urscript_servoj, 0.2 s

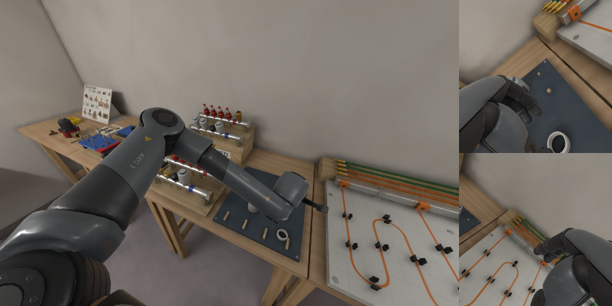R joints 75 138 -42 133 121 -69 27, 401 -365 404, -1 0 -100, 100 0 -1, 96, tips 17 -13 122, 29 106 123, 6 107 125, -18 107 121. L joints 94 41 -104 114 47 -64 106, 547 -37 74, -1 0 -100, -100 7 1, 45, tips 17 -16 124, 26 -77 125, 6 -78 125, -13 -40 67. Torso joints 663. Base. Head 22 36. Camera 132 33 575, 75 30 -58, 37 -93 0
servoj([1.3021, 2.4075, -0.7299, 2.3266, 2.1159, -1.1989, 0.4682]) # right
rq_move(0) # right
set_thumb([0.017, -0.013, 0.122]) # right
set_index([0.029, 0.106, 0.123]) # right
set_middle([0.006, 0.107, 0.125]) # right
set_ring([-0.018, 0.107, 0.121]) # right
servoj([1.6455, 0.7181, -1.8235, 1.9864, 0.8197, -1.1109, 1.8487]) # left
rq_move(136) # left
set_thumb([0.017, -0.016, 0.124]) # left
set_index([0.026, -0.077, 0.125]) # left
set_middle([0.006, -0.078, 0.125]) # left
set_ring([-0.013, -0.040, 0.067]) # left
set_torso([0.663])
set_base([0.000, 0.000, 0.0000])
set_head([0.3840, 0.6211])

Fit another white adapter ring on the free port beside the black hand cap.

servoj([1.3014, 2.4076, -0.7305, 2.3275, 2.1151, -1.1977, 0.4686]) # right
servoj([1.6150, 0.6941, -1.8535, 1.9601, 0.7717, -1.0916, 1.8766]) # left
set_base([0.000, 0.000, -0.0001])
